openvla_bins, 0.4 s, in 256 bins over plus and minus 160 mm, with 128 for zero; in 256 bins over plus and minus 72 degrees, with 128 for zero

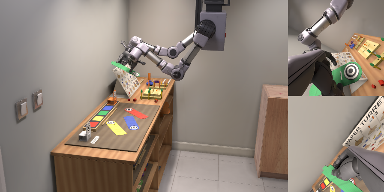R -207 -256 2590, -36 43 -83, -38 74 55, 0, tips 15 43 124, 21 54 125, 5 52 125, -12 41 57, -28 39 52. L -92 -199 2528, -34 72 61, -20 58 -79, 35, tips 15 -13 113, 24 -81 116, 5 -44 74, -11 -40 66, -27 -38 59. Base. Camera 853, 0 -95 -31

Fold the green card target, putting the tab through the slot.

143 136 146 102 136 127 0 128 128 128 128 128 128 128 128 128 128 128 128 128 128 128 158 127 105 150 120 131 33 128 117 128 127 139 127 128 128 128 128 128 128 128 128 128 128 128 128
